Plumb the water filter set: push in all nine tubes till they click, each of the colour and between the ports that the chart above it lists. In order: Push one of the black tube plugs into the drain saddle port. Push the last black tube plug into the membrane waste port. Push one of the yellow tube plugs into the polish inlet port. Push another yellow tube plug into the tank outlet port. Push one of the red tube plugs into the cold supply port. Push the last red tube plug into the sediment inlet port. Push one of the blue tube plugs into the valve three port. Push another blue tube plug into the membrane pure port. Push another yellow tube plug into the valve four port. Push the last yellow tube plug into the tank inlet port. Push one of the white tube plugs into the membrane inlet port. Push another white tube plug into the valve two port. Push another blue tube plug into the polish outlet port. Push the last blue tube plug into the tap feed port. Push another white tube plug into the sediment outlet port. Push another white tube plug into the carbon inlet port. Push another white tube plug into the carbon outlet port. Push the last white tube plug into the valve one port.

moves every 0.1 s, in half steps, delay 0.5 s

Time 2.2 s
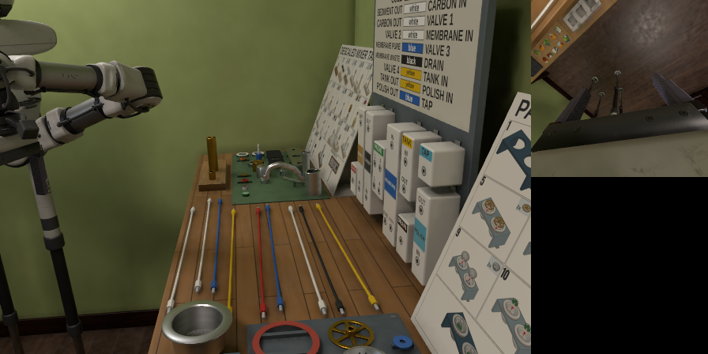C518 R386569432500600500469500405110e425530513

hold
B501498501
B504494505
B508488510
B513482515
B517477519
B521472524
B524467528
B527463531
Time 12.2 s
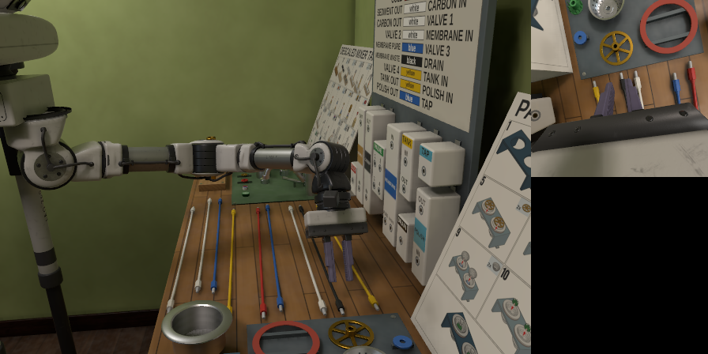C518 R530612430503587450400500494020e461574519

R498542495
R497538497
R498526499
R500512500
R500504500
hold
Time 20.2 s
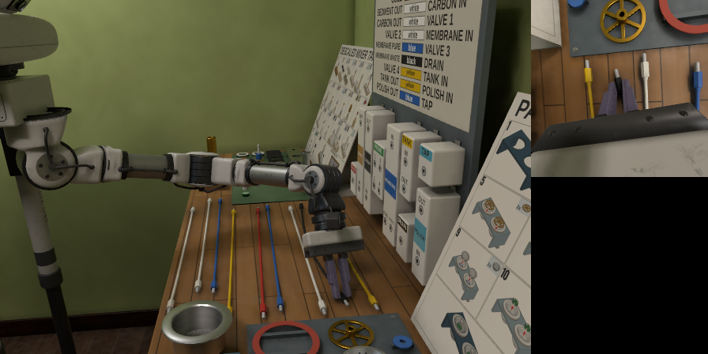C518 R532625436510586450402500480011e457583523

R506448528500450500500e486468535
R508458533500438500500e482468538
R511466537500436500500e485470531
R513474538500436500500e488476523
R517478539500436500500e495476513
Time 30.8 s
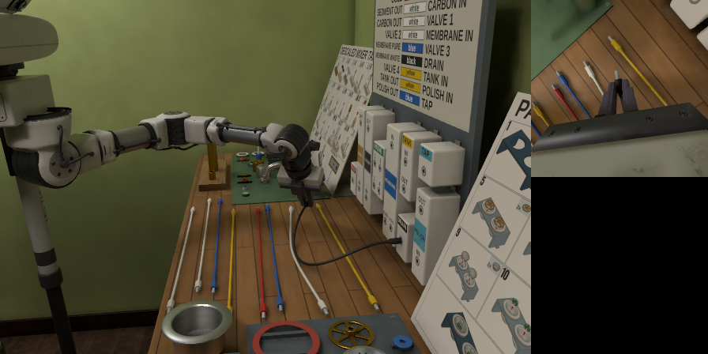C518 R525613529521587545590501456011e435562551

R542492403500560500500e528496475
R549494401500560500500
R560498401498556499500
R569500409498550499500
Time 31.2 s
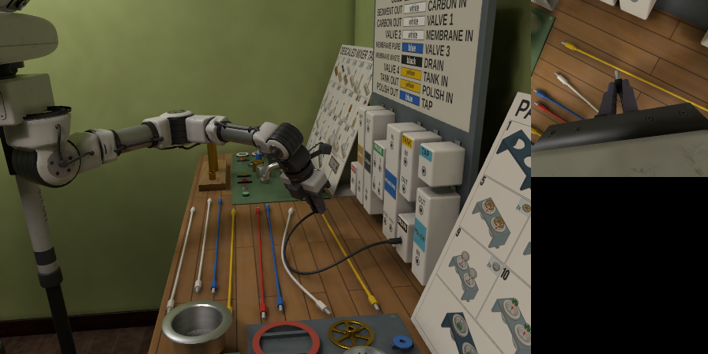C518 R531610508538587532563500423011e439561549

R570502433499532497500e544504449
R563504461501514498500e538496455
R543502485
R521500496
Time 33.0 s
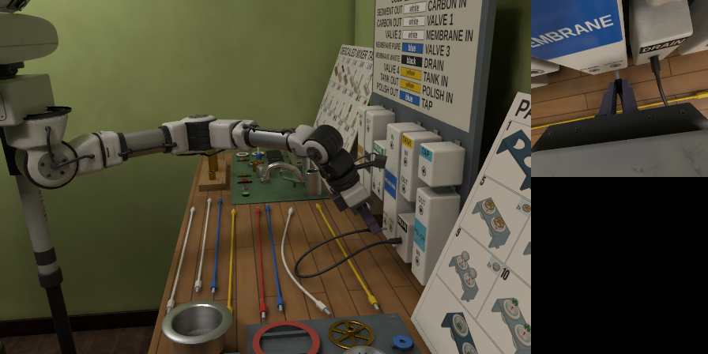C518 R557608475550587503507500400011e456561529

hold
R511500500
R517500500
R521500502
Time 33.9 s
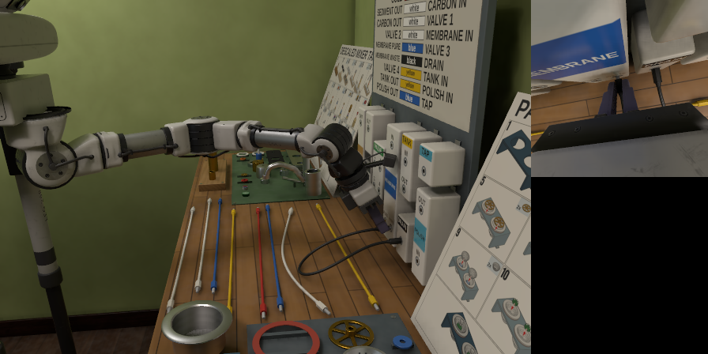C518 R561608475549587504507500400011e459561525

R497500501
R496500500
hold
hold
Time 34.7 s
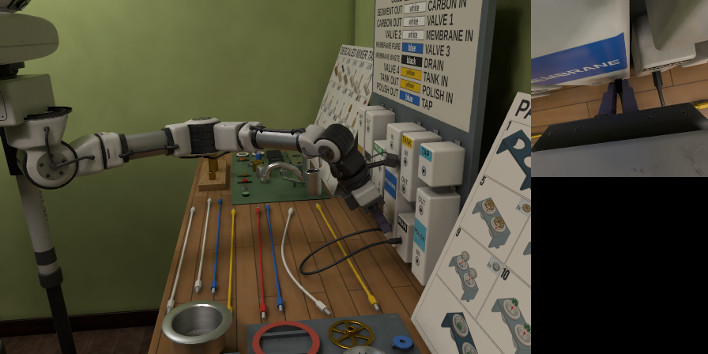C518 R562608475550587503507500400011e459562525

R498500499500500500510
R498500499500500500509
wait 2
R497498501
R484490498
R464476494500502500500
R444468479500512500500
R431470463500524500500e473486539
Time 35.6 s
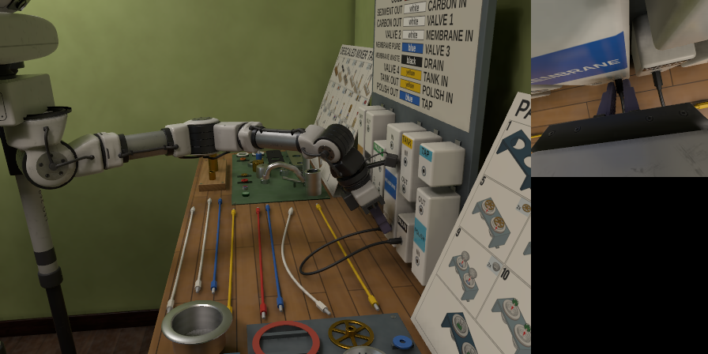C518 R562608475550587503507500400021e459562525

R435482448499542502500e475496535
R446494441499556502500e483508526
R463502437499564502500e493514512
R476508436499566502500e500518500
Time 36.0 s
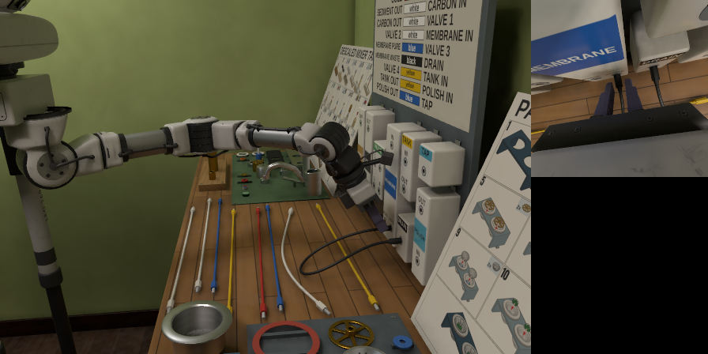C518 R559606474550587503506500400020e457561527

R488504435499566502500
R494502435500564500500
R500502435500564500500
R505504435500566500500
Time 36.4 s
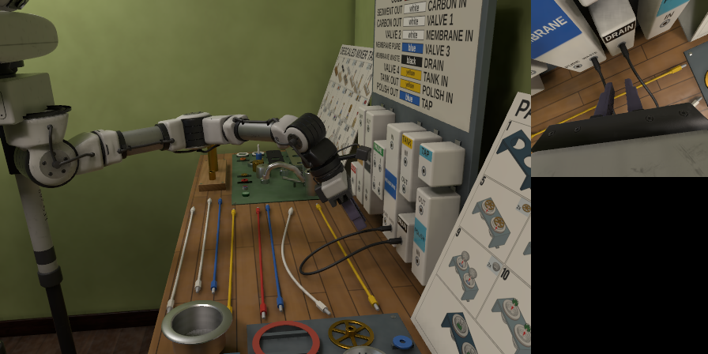C518 R546601465549587490480500402020e453560534

R510510433498566499500e535516441
R513518432498564499500e537510431
R514532443500554500500e533516429
R511546457500542500500e525526439
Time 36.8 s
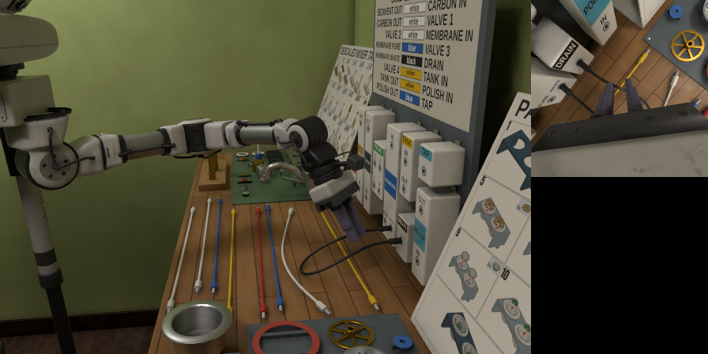C518 R542602452539587469438500422020e454564532

R507544477500524500500e513524462
R504526491501510498500e503512486
hold
R500504500
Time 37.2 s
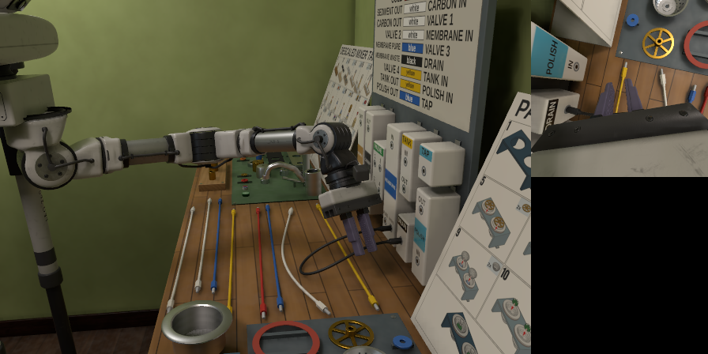C518 R544604438520587454409499458020e461567520

hold
hold
hold
R498514499500500500503
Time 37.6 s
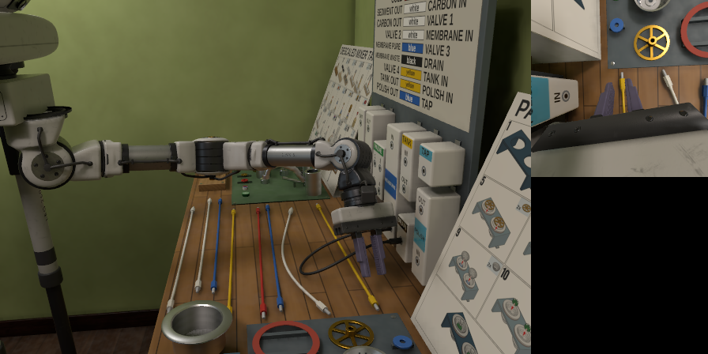C518 R546612432510587451403499477020e465571511

R499532497
R499550497
R498556499
R498550499500500500503
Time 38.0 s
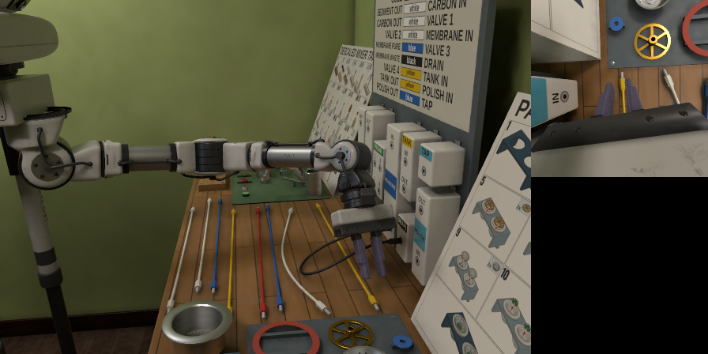C518 R546613432511587451403499477020e465571511

R500534500500498500503
R500516500500500500503e497504501
R499506502500500500503e498496504
hold
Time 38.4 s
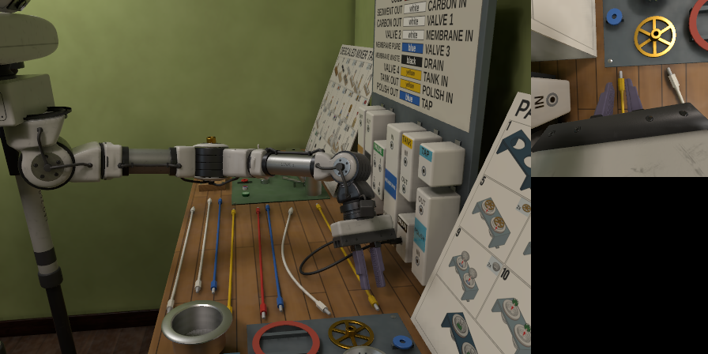C518 R545620432511587451403499477020e464575511

R502506501500500500477
hold
hold
hold
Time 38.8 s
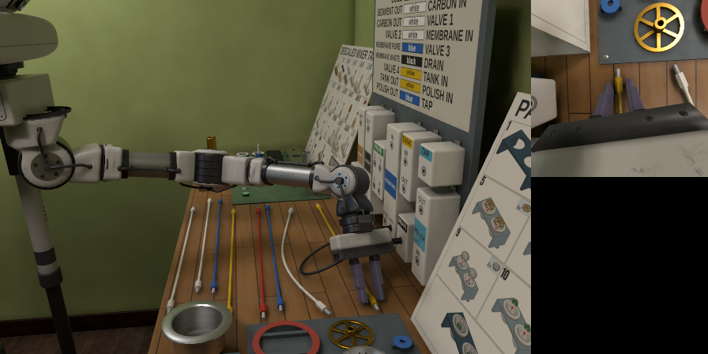C518 R545625432511587451403499477023e464579511

hold
hold
hold
hold
R500490500
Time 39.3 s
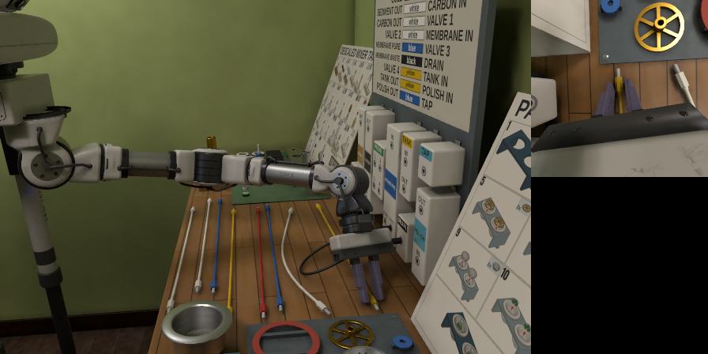C518 R545625432511586451403500477013e463578511

R497474501500494500500
R497460501500476500500
R495462502500456500500
R493468501499444502500e487474538
R494472504499442502500e489470532
R493474506500442500500e492468525
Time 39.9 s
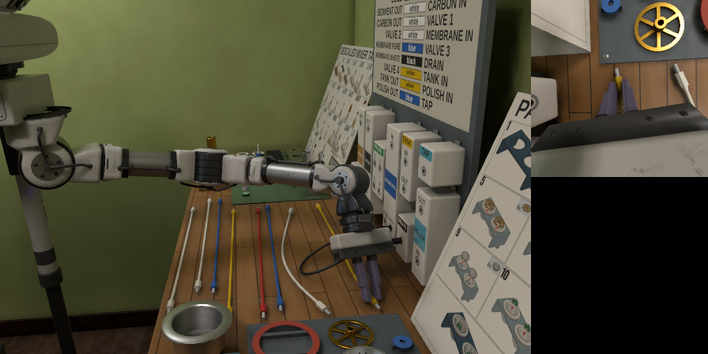C518 R545624432511587451403499477011e464578511

R493476506500442500500e497472514
R493478506500442500500e500470506
R495476507500440500500e503466499
R500480511500440500500
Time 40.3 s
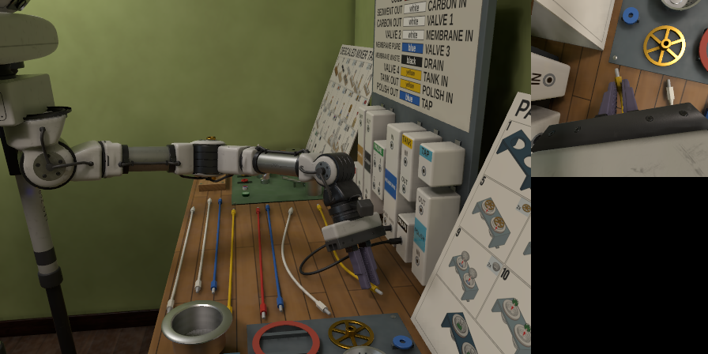C518 R544617432525587457415499448011e462574517

R506482511500442500500
R516488513499442502500
R522492509500442500500e519480458
R531498508500444500500e520482450
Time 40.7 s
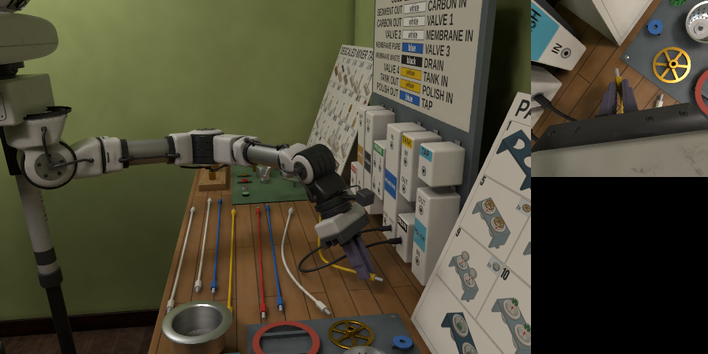C518 R543612434541587471443499418011e461568520

R536500508500452500500
R543504507500474500500
R547504506
R537504504501502498500
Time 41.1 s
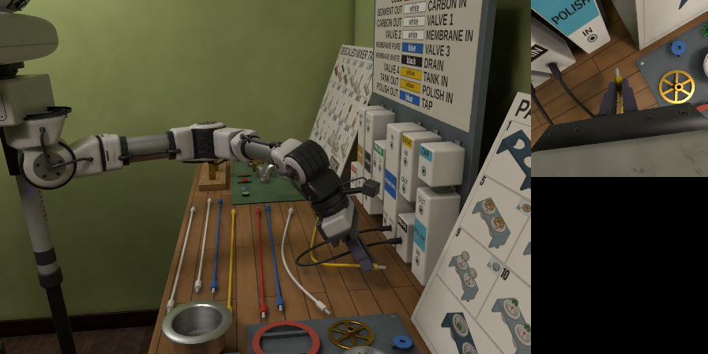C518 R545609436549587490481499402011e463563517

R519502501501504498500
R506500500
hold
hold
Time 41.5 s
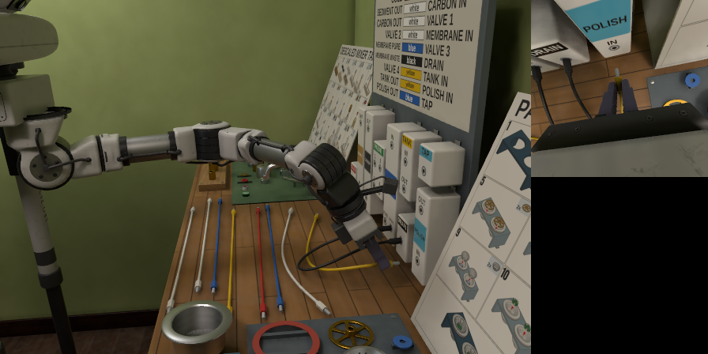C518 R553609438550587503508500400011e467561507

hold
hold
hold
R506496496
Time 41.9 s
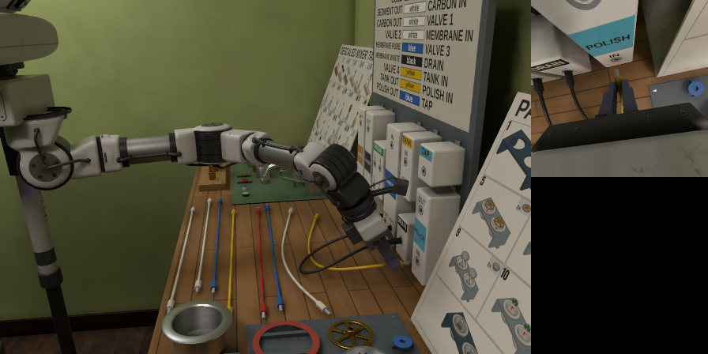C518 R557609438550586503506500400011e467562505

R512492492
R516492493
R516496498
R520498499
R520500499
R515500500
hold
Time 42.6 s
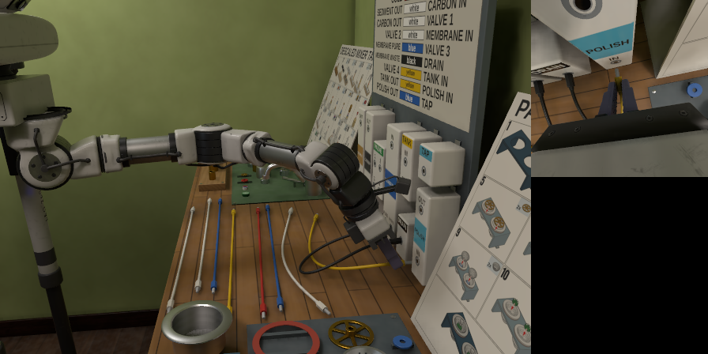C518 R558609437550586503506500400011e468561503

hold
hold
R509500499
R517500500
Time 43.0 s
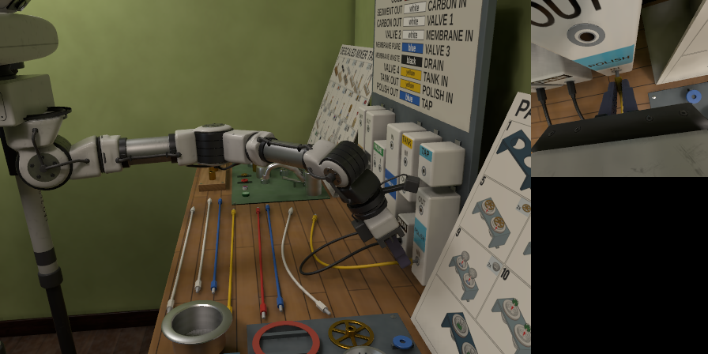C518 R561608437550587503506500400011e469561500

R523500501e504494484
R526500500499500497500
R522500500
hold
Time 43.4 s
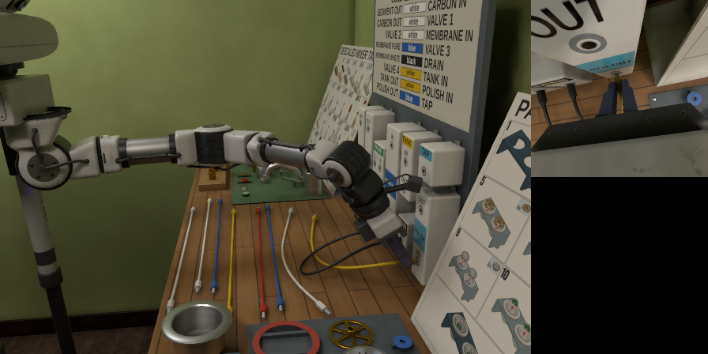C518 R562608437550587503506500400011e469562499

hold
R506500500
R496502498
R494500498
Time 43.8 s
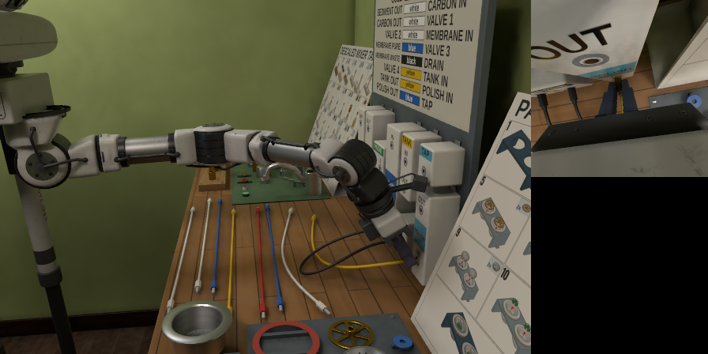C518 R564608437548588503506500400011e469561497

hold
R496500498
hold
R500500500500500500500
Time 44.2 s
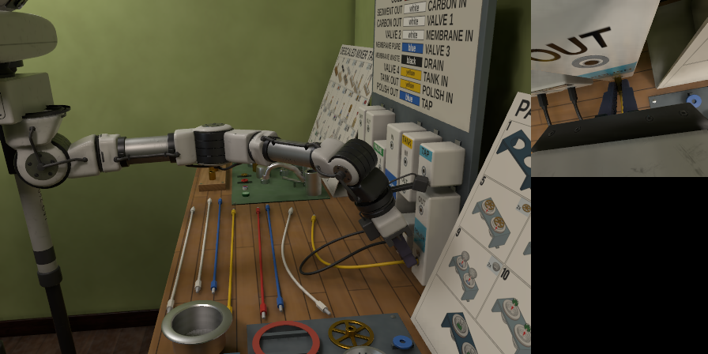C518 R564608437548587503506500400011e469561497

hold
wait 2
R498500499500500500510
R498500499500500500509
hold
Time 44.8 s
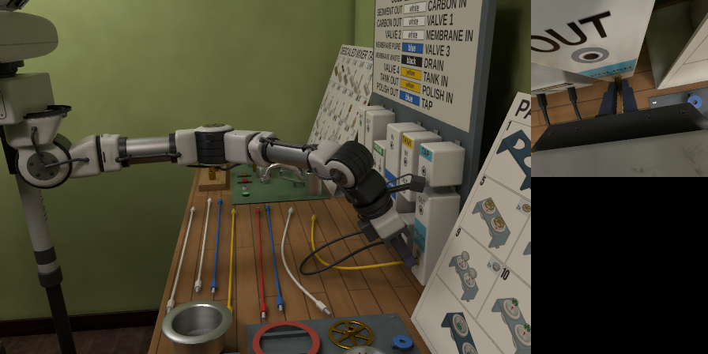C518 R564608437550586503506500400011e469561499

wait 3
R499498502
R484490502
R465478505
R444470527499494502500
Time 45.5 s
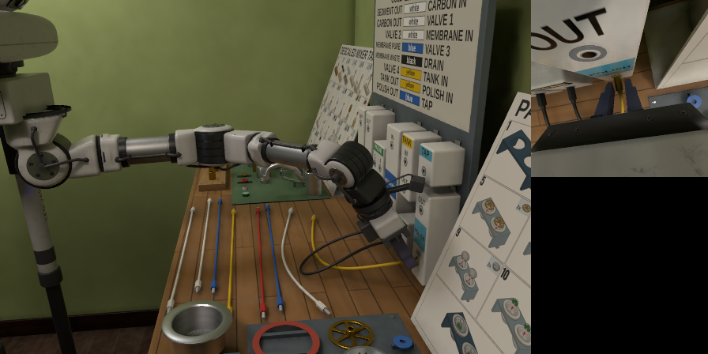C518 R564608437550586503506500400020e469561499

R430470556499486502500e475478578
R427480585499472502500
R433490607501458503500
R443500619501448503500
R451504625501444503500e465498566
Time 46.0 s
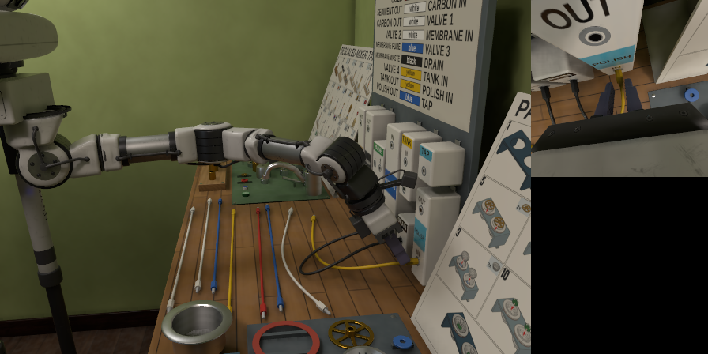C518 R559605438551586503506500400020e468560502

R457506627499440502500e465496559
R463504629499438502500e470494548
R466504631501436503500e469502546
R470502632501436503500e471502540
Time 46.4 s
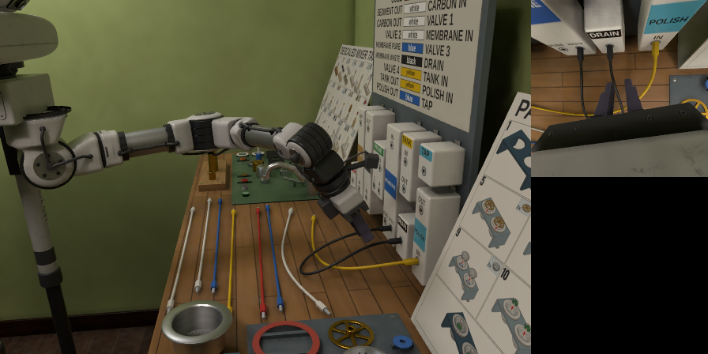C518 R545601456548586514528500404020e462558518

R473502631500438500500e472504538
R473508631500442500500e470500537
R476514628500446500500e469480535
R477522625501450503500e473484528
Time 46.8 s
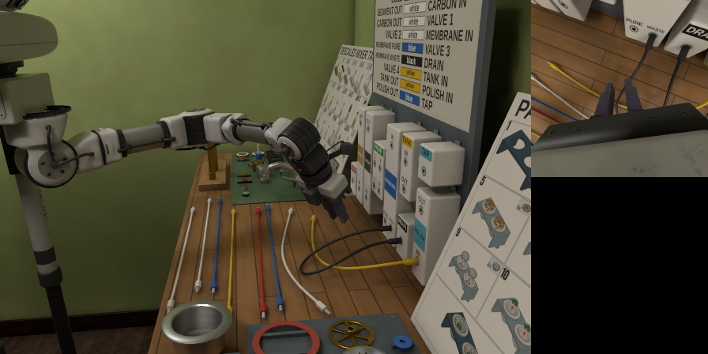C518 R537602482538587532565500424020e455557530

R485530602502462501500e478500523
R488542573500476500500e487520516
R495538539500488500500e492520510
R498524516
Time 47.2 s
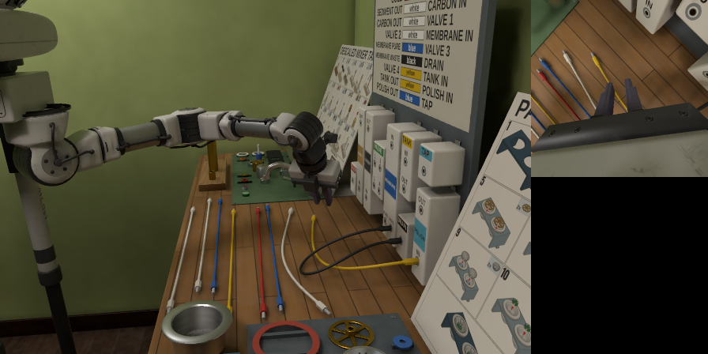C518 R531603509521587545590500457020e449558539

hold
hold
R500500500
hold
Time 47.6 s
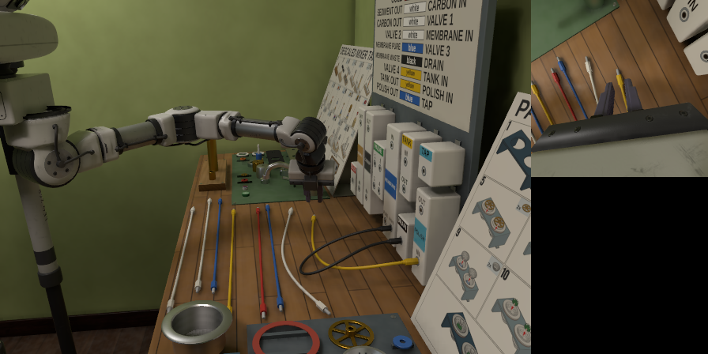C518 R528610528509587548598501481020e444557544

hold
R501516503
R501532507
R501550509
R501556507
R498550504e500518500
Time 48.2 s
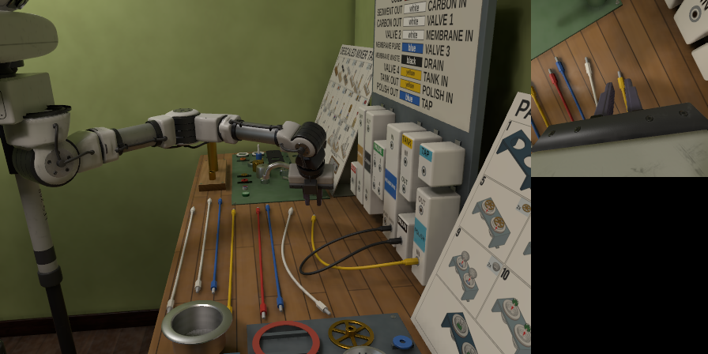C518 R528612529509587549598501481020e443559544

R500534500
R500516500
R500506500
hold
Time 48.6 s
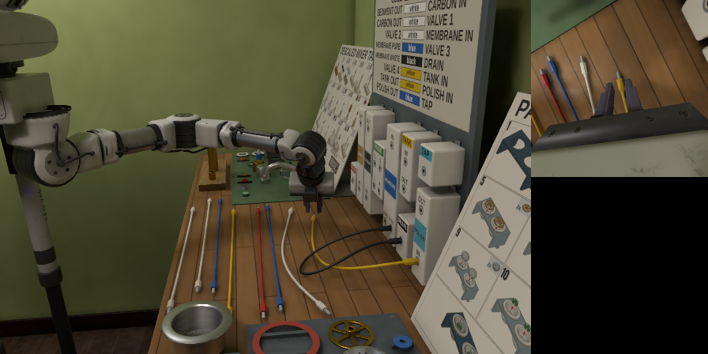C518 R528620530509587549598501481020e443562545

R500504500500500500480
hold
hold
hold
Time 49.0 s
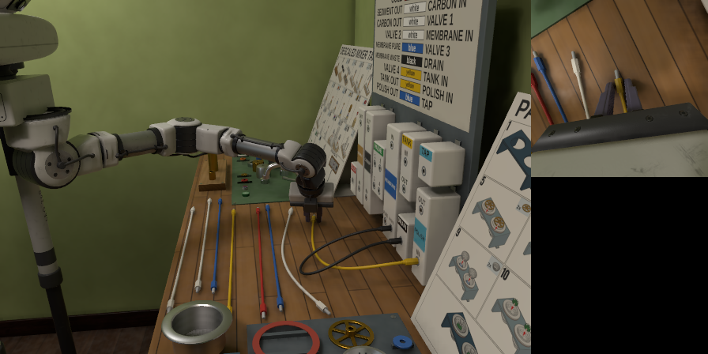C518 R528625530509587549598500481020e443565544

hold
hold
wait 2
R500484494
R500464483500504500500
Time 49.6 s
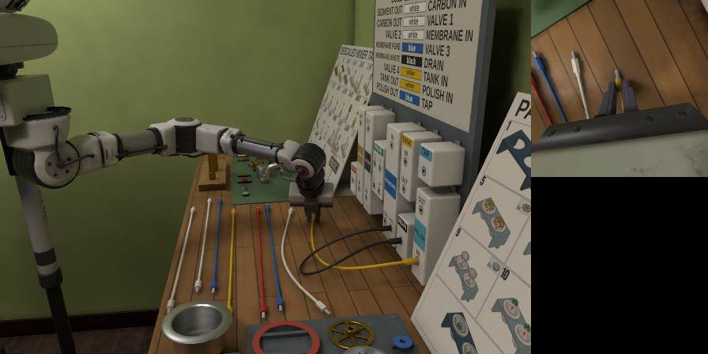C518 R528625530509587549598500481011e443565544

R499446454500516500500
R497444423500526500500e507472494
R491448395500536500500
R485452384500542500500e512468487
R477450381500548500500e508470490
R472442383500550500500e509468489
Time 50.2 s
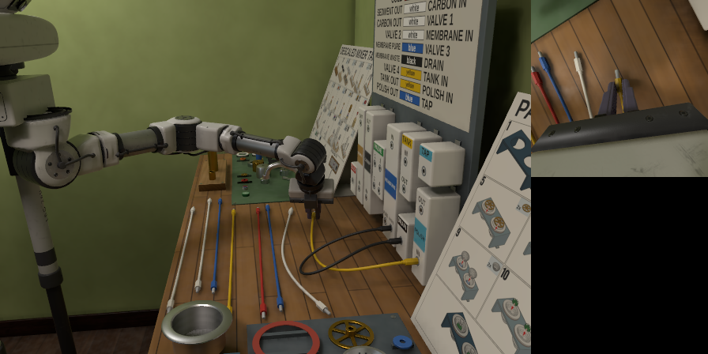C518 R528621528510587549598500479011e443564544

R469440386499552502500e506464490
R470436388499554502500
R476430389500554500500
R486428391500554500500e517466474
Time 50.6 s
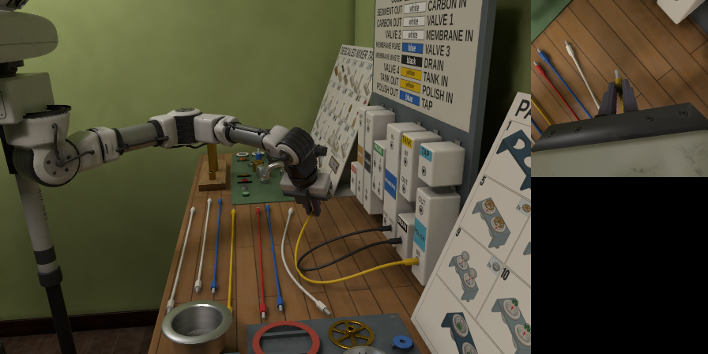C518 R526610507523586545589500454011e445559543

R506432399500550500500e522466466
R531440413500546500500e523472464
R568454435498544499500
R596468455498542499500
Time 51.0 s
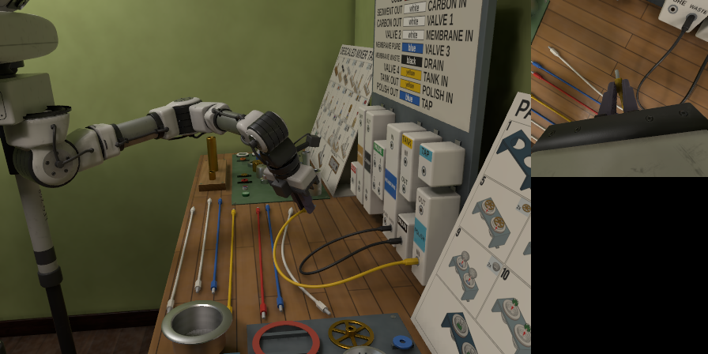C518 R519597483538587533565500424011e447551540

R617484476499540497500e528512462
R622494491499538497500e526512463
R609498503501526498500e524510462
R586500507501512498500e521508463
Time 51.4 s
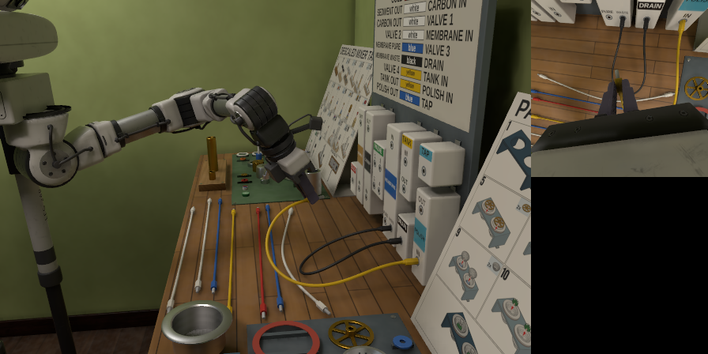C518 R522584464547587518536501407011e451545533

R553502507
R528502505
R511500505
hold
